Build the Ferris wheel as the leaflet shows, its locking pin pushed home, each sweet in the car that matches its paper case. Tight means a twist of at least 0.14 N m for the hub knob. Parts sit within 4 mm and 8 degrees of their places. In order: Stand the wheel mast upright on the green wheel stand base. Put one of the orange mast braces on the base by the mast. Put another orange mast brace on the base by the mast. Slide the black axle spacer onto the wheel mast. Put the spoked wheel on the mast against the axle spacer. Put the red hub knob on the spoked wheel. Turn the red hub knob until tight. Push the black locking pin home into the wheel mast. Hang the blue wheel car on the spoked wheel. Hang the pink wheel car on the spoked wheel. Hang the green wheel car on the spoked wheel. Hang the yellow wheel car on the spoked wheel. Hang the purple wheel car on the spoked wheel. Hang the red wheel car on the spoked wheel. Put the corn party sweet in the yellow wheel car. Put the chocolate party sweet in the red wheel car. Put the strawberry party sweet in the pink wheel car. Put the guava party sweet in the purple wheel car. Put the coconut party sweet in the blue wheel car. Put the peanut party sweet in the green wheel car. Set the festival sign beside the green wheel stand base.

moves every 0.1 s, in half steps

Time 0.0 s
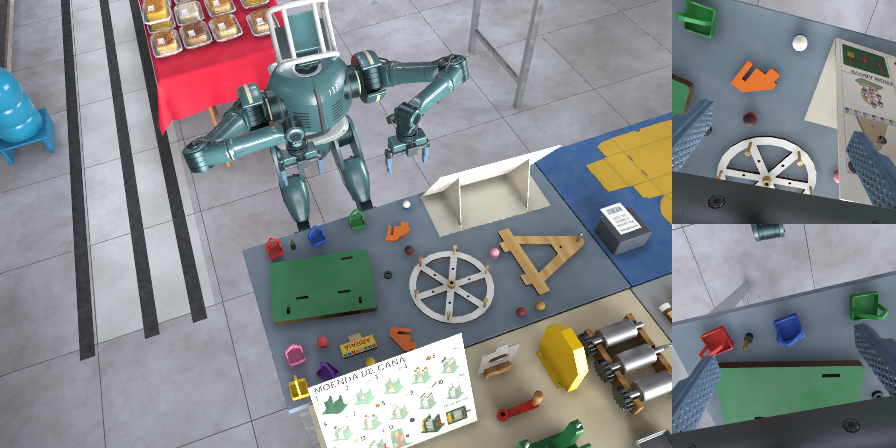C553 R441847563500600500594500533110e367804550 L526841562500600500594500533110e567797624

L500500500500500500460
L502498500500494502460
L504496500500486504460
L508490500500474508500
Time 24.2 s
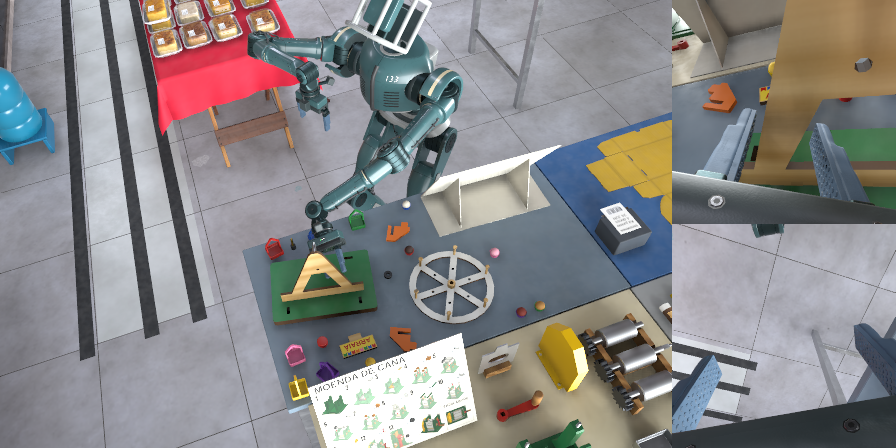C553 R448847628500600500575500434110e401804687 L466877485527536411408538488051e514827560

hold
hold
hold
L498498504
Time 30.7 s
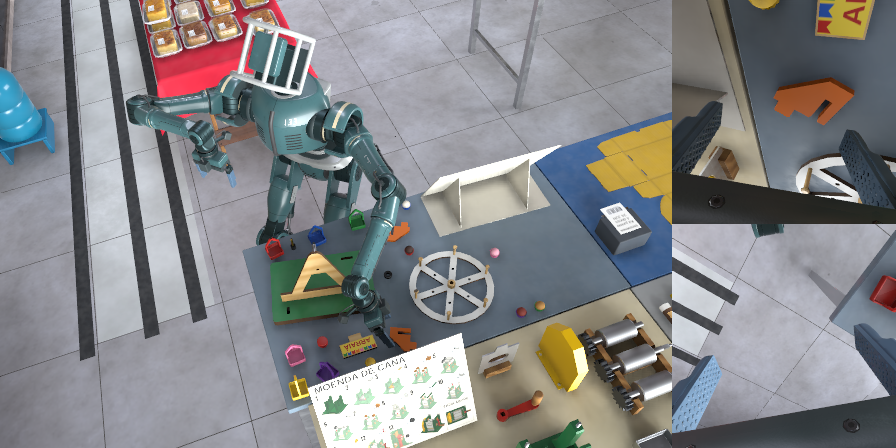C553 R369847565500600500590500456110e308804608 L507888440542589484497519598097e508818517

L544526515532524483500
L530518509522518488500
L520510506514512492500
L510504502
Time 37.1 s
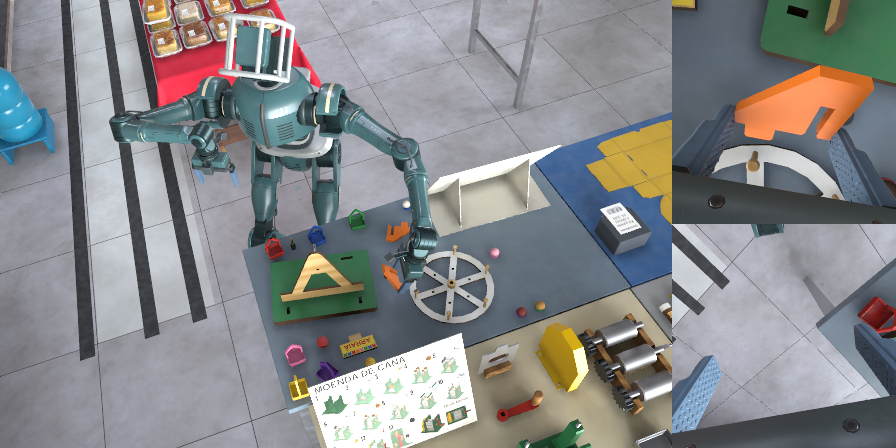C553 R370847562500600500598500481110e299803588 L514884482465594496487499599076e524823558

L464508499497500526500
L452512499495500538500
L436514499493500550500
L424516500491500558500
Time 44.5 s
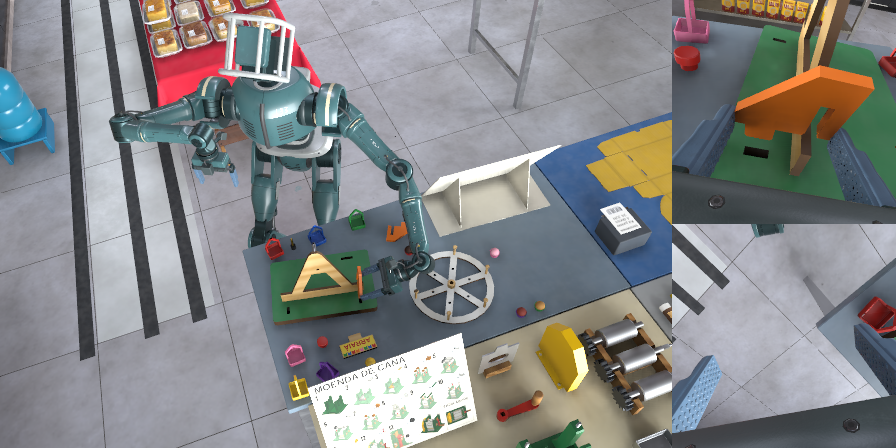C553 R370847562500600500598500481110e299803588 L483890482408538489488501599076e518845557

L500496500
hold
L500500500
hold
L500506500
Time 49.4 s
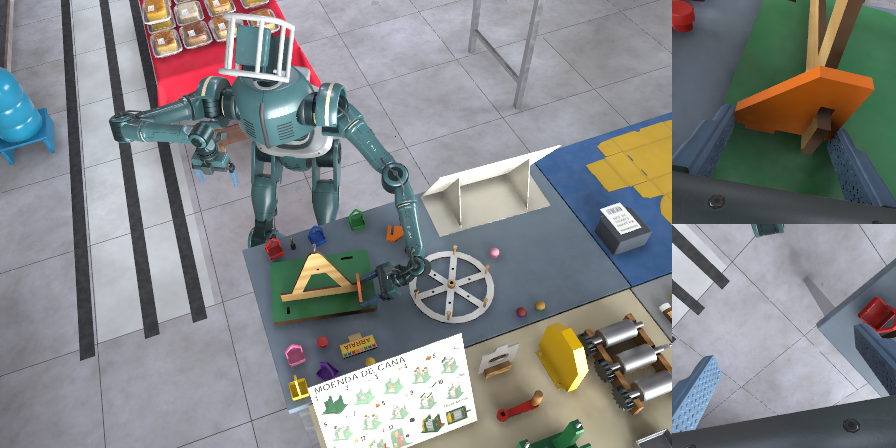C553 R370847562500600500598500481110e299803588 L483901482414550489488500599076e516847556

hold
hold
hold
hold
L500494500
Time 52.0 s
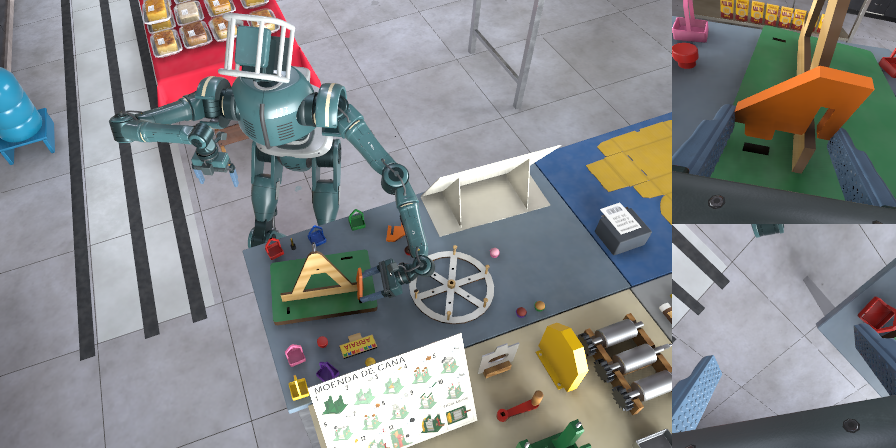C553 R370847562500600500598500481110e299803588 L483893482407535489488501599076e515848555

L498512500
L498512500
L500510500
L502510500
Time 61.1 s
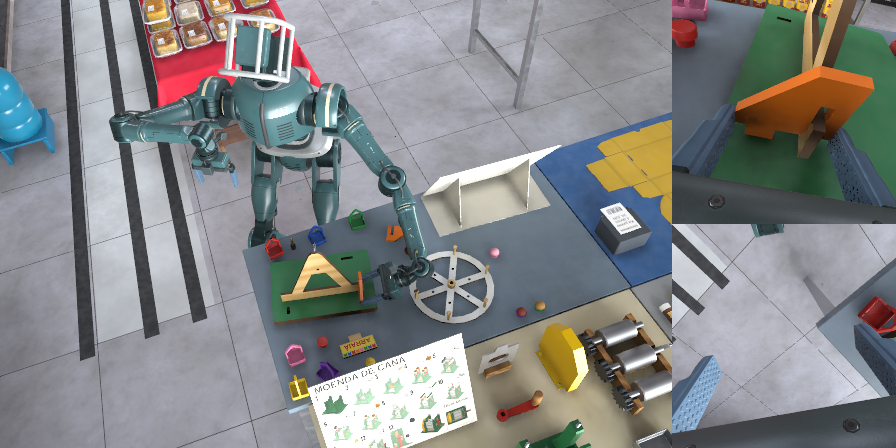C553 R370847562500600500598500481110e299803588 L483899482410543489488500599076e514849555

L498508498502500480500
L498510500
L500510500500500496500
L500512500
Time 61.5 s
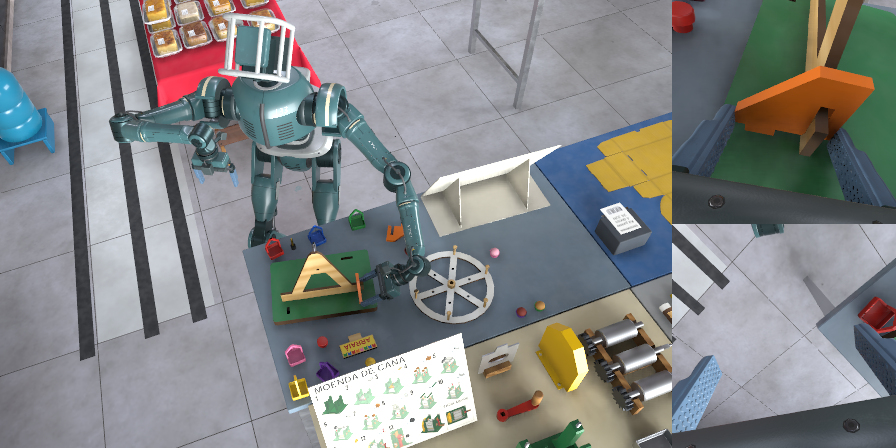C553 R370847562500600500598500481110e299803588 L483901482414551490488500599076e517847556

L500512500
L500512500
L500516500
L498518500
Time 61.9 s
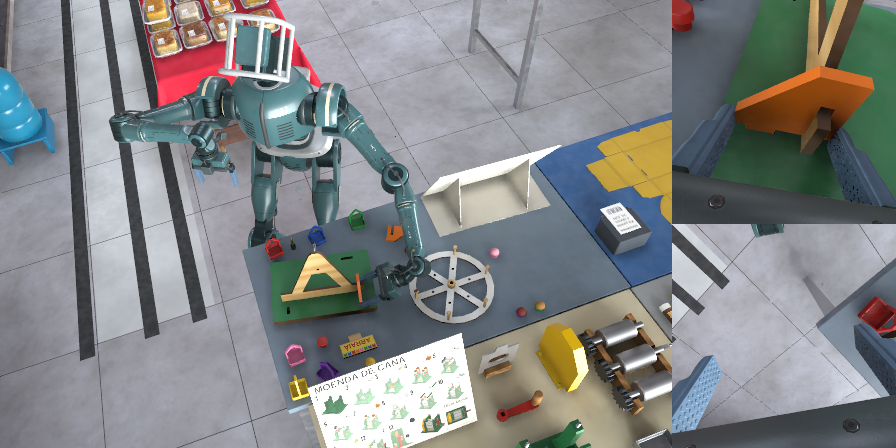C553 R370847562500600500598500481110e299803588 L483901482414550490488500599076e515848555

L500502498
hold
hold
hold
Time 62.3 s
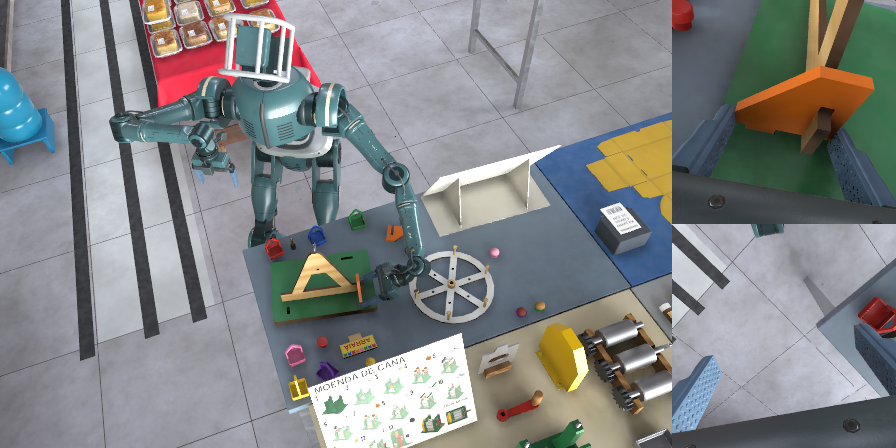C553 R370847562500600500598500481110e299803588 L483901482414551490488500599076e516847556

hold
hold
L500494500
L500486500
L500476500
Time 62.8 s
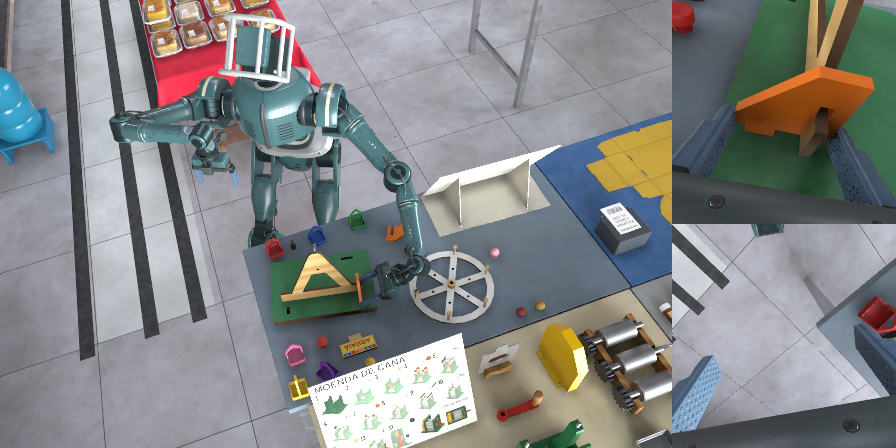C553 R370847562500600500598500481110e299803588 L483900482415551490488500599076e517846556

L500474500500500504500
L500474500498500506500
L500474500498500510500
L500474498498500512500
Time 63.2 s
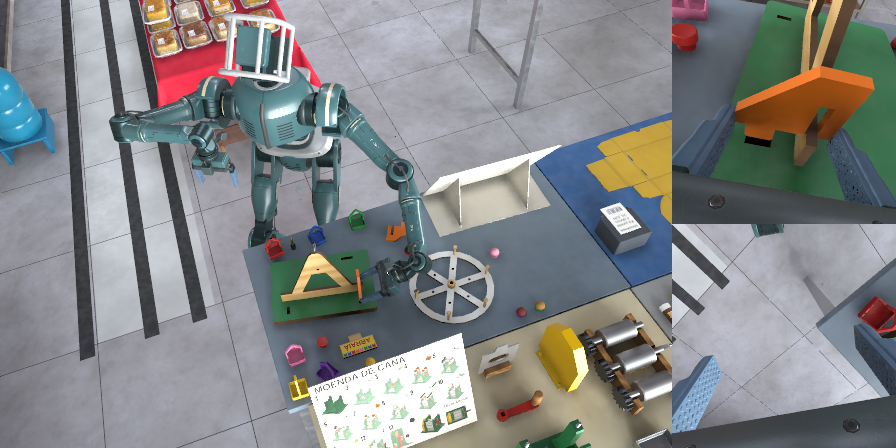C553 R370847562500600500598500481110e299803588 L483894482412546489488501599076e519845557

L500474500498500514500
L498478500498500514500
L500482500498500514500
L500490500
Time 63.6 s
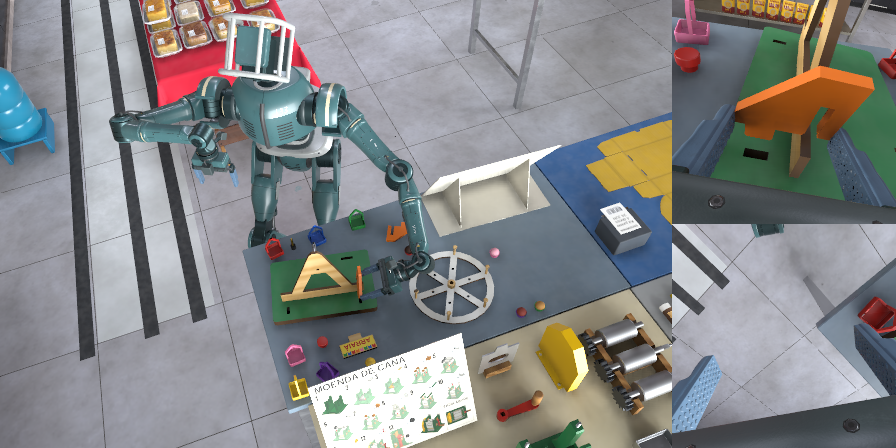C553 R370847562500600500598500481110e299803588 L483890481408538489488501599076e518846557

hold
hold
hold
L500504500
L500508500
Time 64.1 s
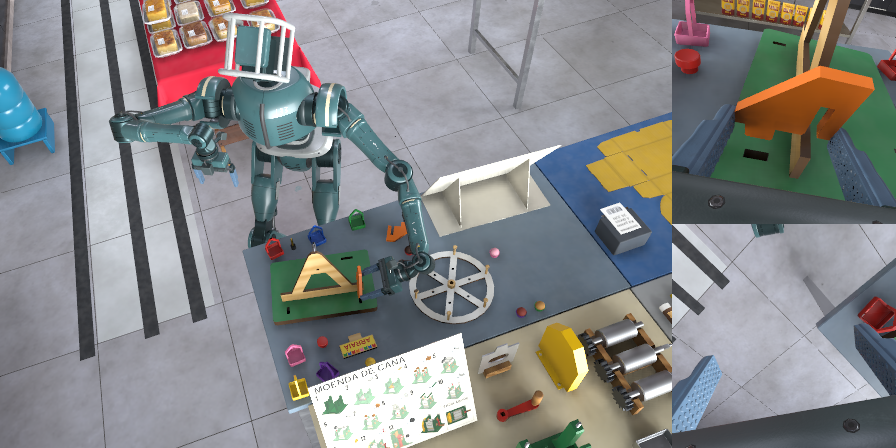C553 R370847562500600500598500481110e299803588 L483890481408538489488501599076e518846557

L500512502500500502500
L500512502
L500512500
L498510500
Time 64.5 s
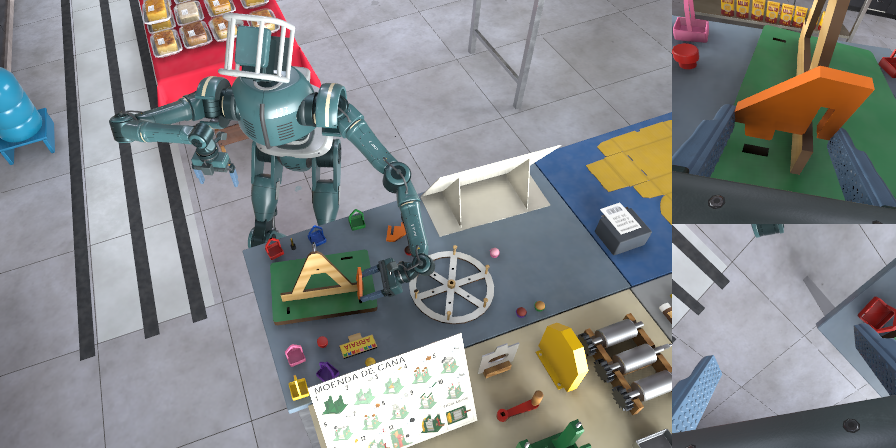C553 R370847562500600500598500481110e299803588 L483893482408537489488501599076e517847557

L500512500
L500512500
L500512500
L500512500
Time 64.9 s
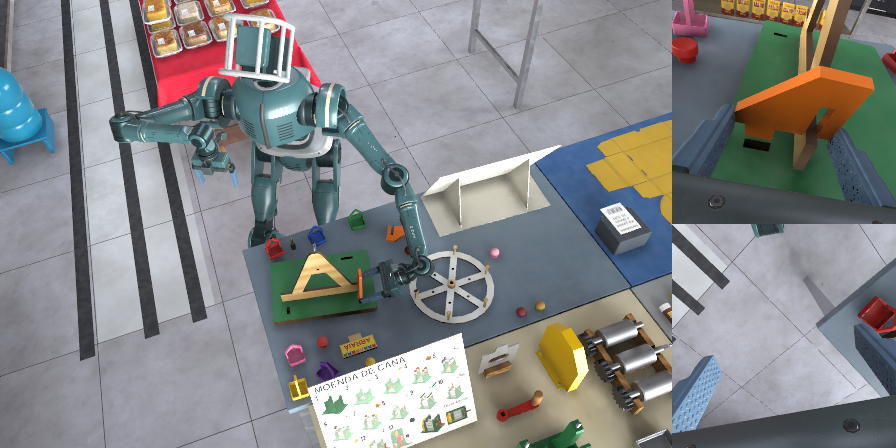C553 R370847562500600500598500481110e299803588 L483895482408537489488501599076e515849556

L500512500
L500512500
L500512500
L500510500
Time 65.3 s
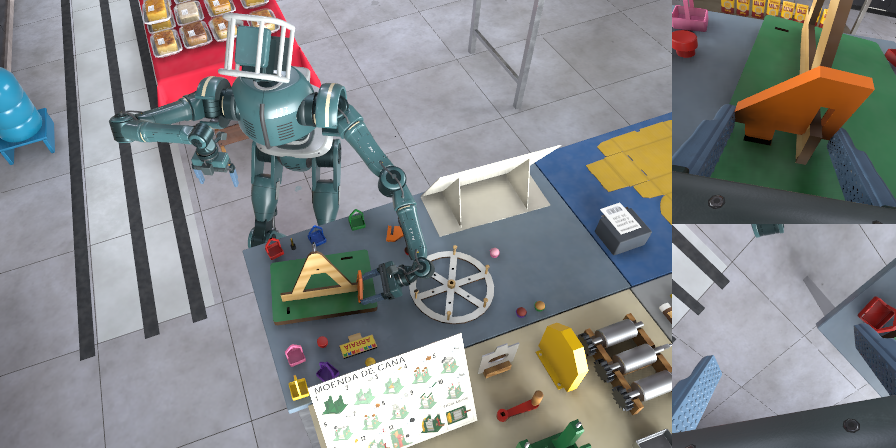C553 R370847562500600500598500481110e299803588 L483898482408537489488501599076e513850555

L500508500
L502504500
L504502500
L506502500
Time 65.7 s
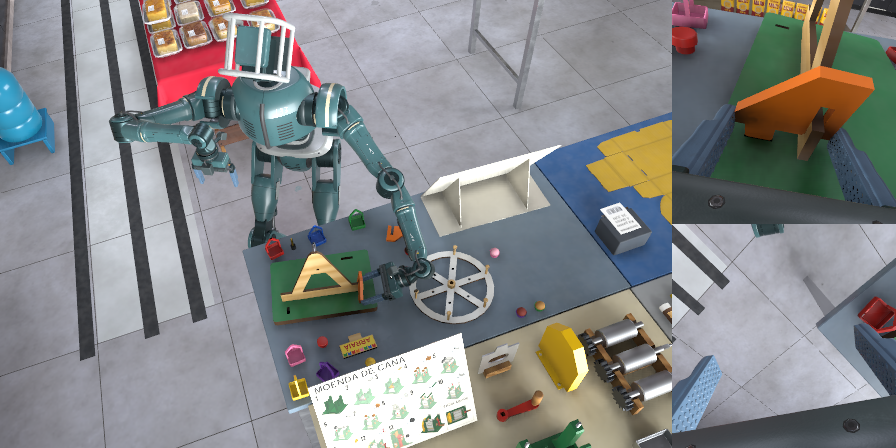C553 R370847562500600500598500481110e299803588 L484898482408537489488501599076e511851554

L504502500500500498500
L500502500502500490500
L498504500502500482500
L498506500502500480500
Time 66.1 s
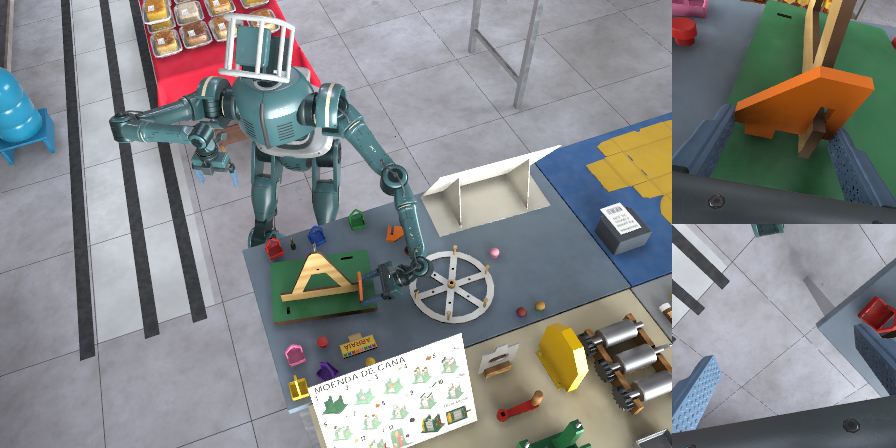C553 R370847562500600500598500481110e299803588 L483899482411545489488501599076e514849555

L496508500502500482500
L498508500502500488500
L498508500
L498508500
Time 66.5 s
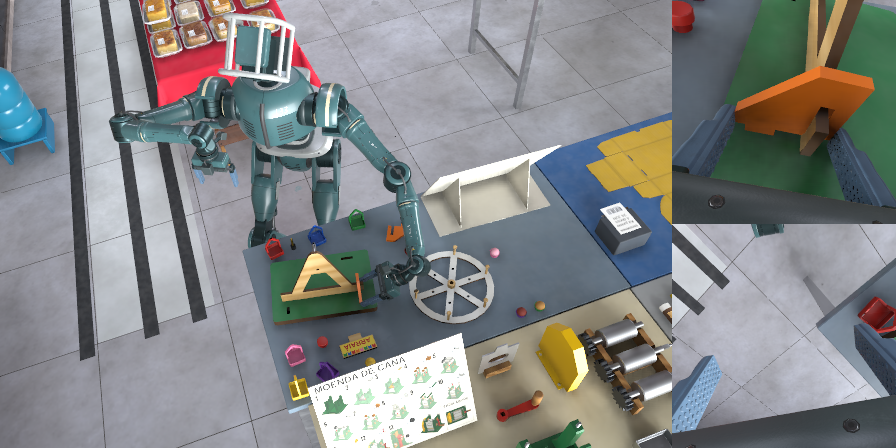C553 R370847562500600500598500481110e299803588 L483901482415551490488501599076e517847557

L498504500
hold
hold
L500500500500500500511
hold
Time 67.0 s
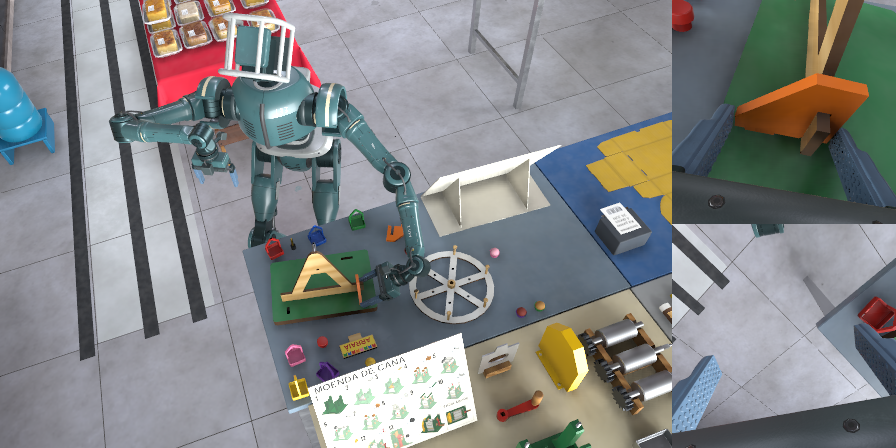C553 R370847562500600500598500481110e299803588 L483901482414551490488501599084e517847556

hold
hold
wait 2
L506496500
L514490502
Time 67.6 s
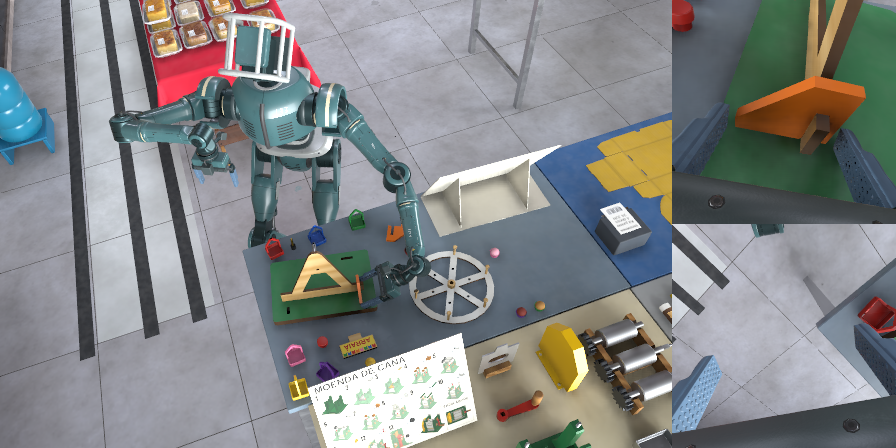C553 R370847562500600500598500481110e299803588 L484901482414551490488500599087e517847556

L526484503
L538478503
L542476503
L532480503
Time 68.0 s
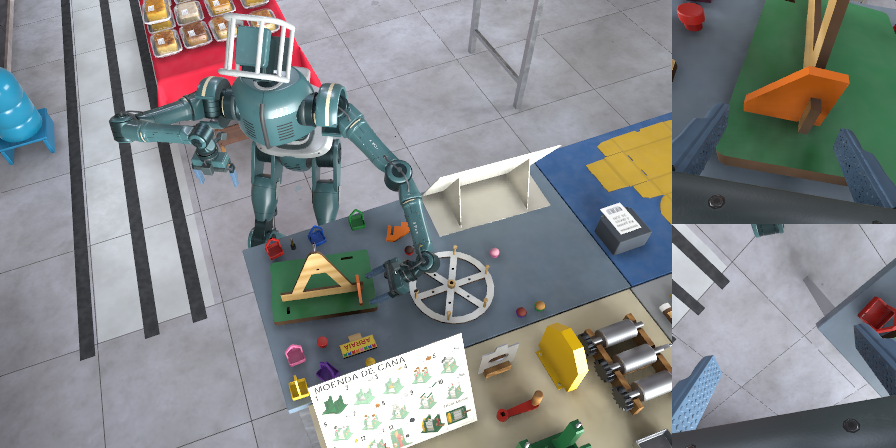C553 R370847562500600500598500481110e299803588 L491896482414551489488501599087e518845557

L518488504
L508496502
hold
hold
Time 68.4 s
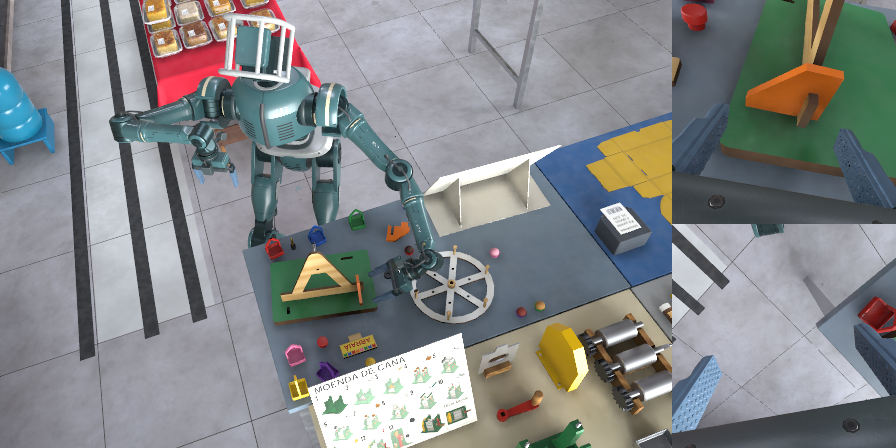C553 R370847562500600500598500481110e299803588 L492895483414551490488501599087e518845557

hold
L496486500502498498510
L492472502504492494500
L488458508506484490500
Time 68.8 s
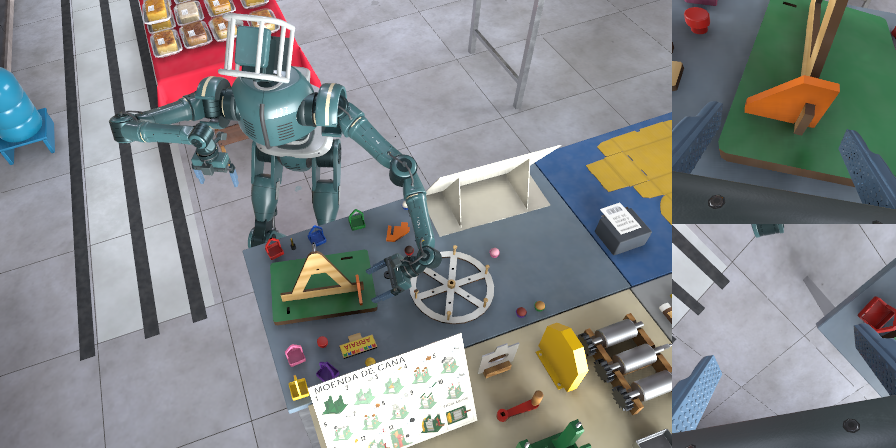C553 R370847562500600500598500481110e299803588 L491892483416553487484499599097e522842559

L482450514510476486500
L474450517514468482500
L464458523517460476500
L461466529521454472500e541442551
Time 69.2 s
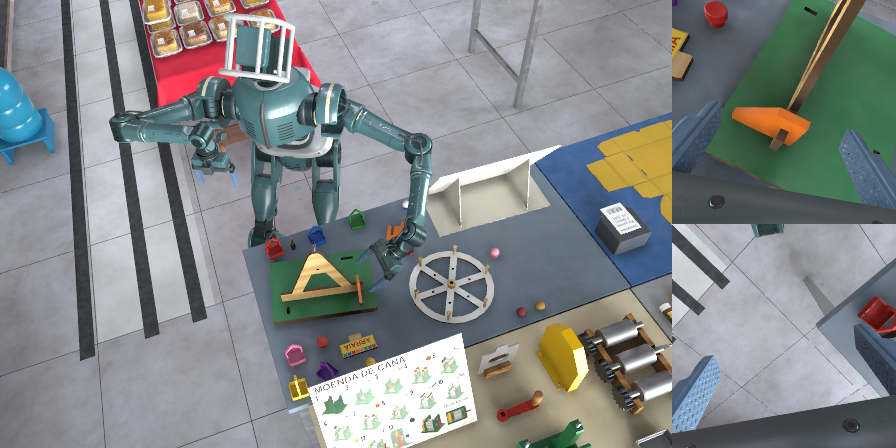C553 R370847562500600500598500481110e299803588 L487884486428565476464494593097e535832572

L459476531521452472500
L459484531521450474500
L459492533521450474500
L461494533523448471500
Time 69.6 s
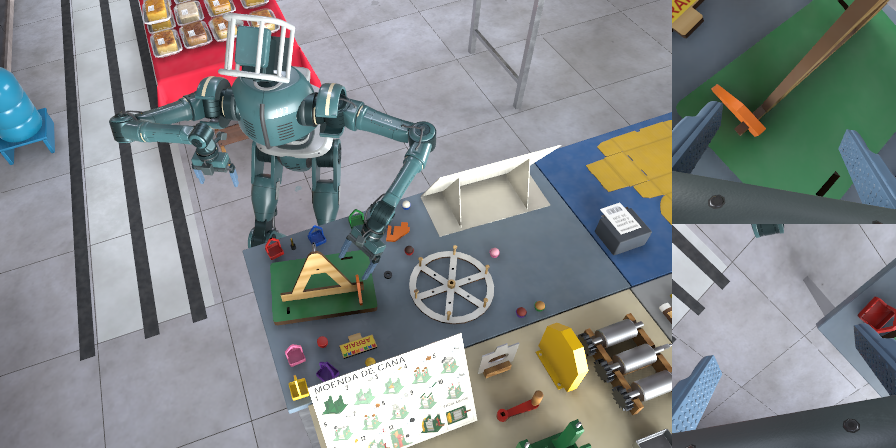C553 R370847562500600500598500481110e299803588 L477880494457583466429492570097e538825577

L465498533521450472500
L469500529519454474500
L477500525516462478500
L482500516512474484500
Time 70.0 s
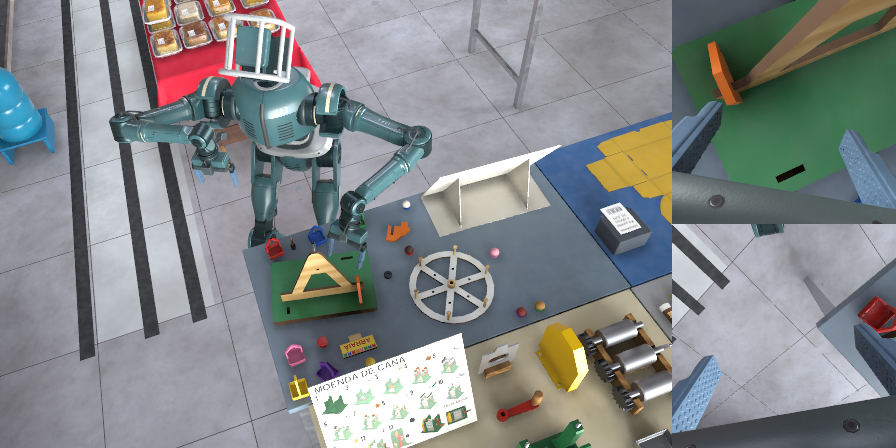C553 R370847562500600500598500481110e299803588 L471879499483593468411499545097e534822570

L490500510506484492500
hold
L500500502502498500500
hold
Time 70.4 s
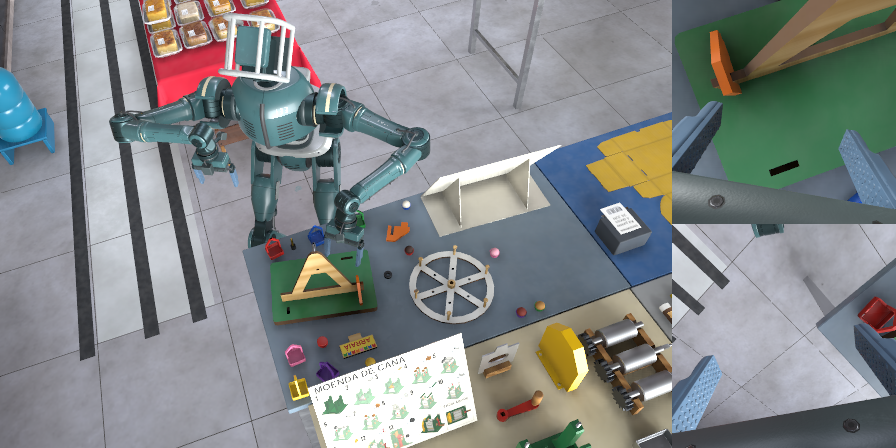C553 R370847562500600500598500481110e299803588 L470879500486594469409500541097e533822568

hold
B496501504
B486505515
B470510531
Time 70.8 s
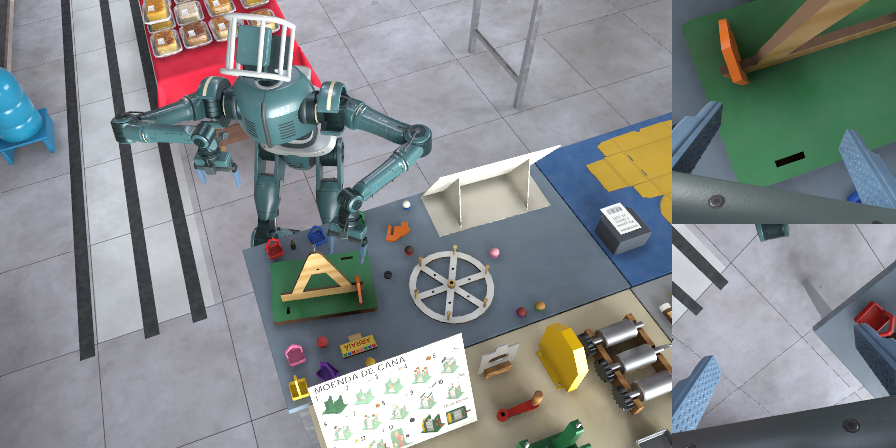C553 R373848563500600500599500484110e301803588 L475879504487594469408500538097e535822572

B456514546
B447516555
B445517558
B448516554
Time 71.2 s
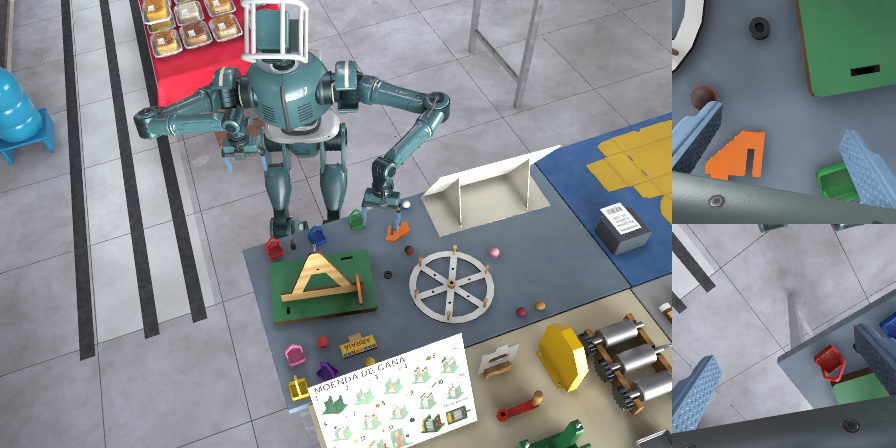C553 R396847578500600500600500500110e319803590 L506879536492594467403500523097e553822608

B455514546
B469510532
B485505517
hold
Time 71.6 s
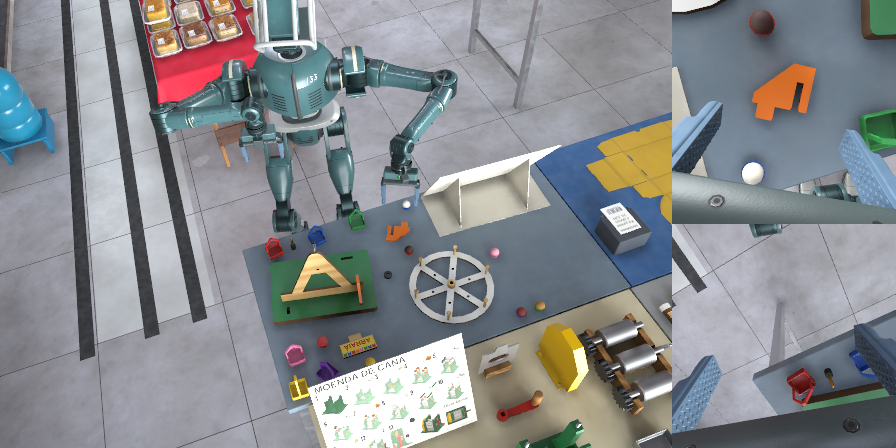C553 R406847588500600500600500508110e331803594 L520879554494594466401500516097e562822636

hold
hold
hold
hold
hold
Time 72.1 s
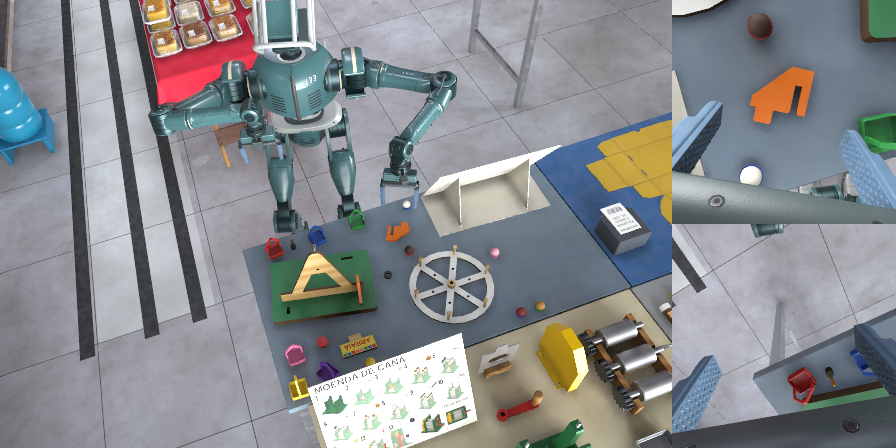C553 R406847587500600500600500508110e331803593 L519879553495594467401500516097e561822635

L500512500
L500528500
L500546500
L500552500
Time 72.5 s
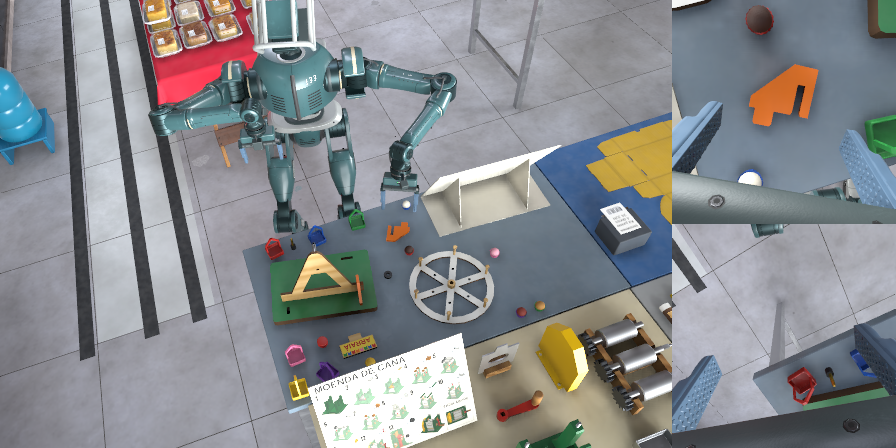C553 R406847587500600500600500508110e331803593 L519886553495594467401500516097e561823635

L500546502
L500532500
L502516500
hold
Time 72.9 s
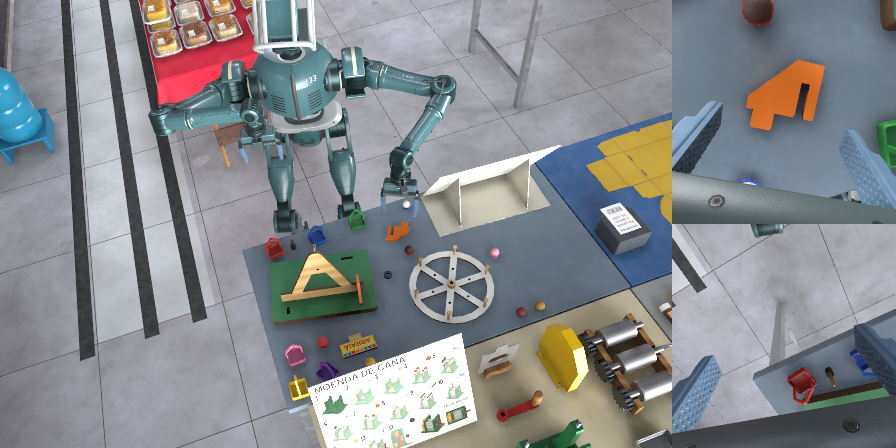C553 R406847587500600500600500508110e331803593 L519892553495594467401500516097e561825634

hold
L500500500
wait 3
L498500498
hold
hold
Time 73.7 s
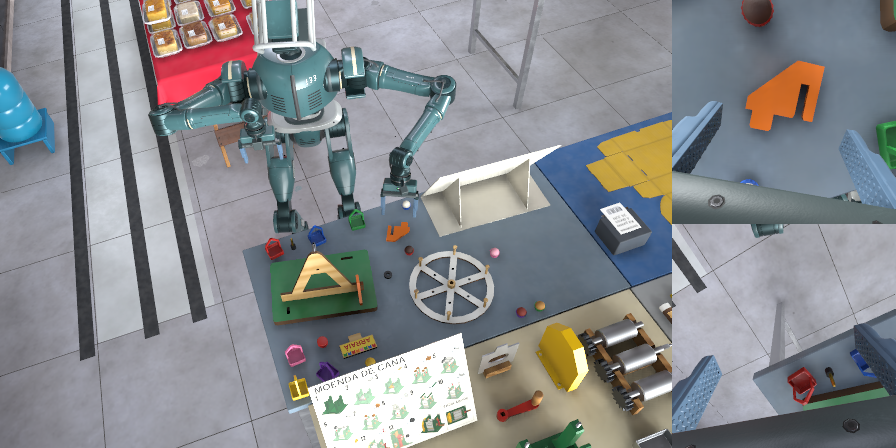C553 R406847587500600500600500508110e331803593 L519892553495594467401500516097e561826634

hold
L500514498
L500530494
L500550492
L498558490498500500500
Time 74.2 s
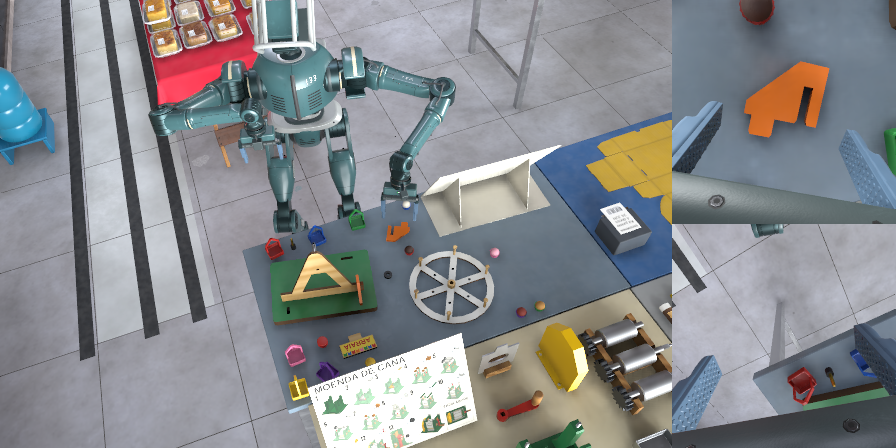C553 R406847587500600500600500508110e331803593 L519897552495594467401500516097e560827632

L498552490
L498540490
L500532490
L500526492
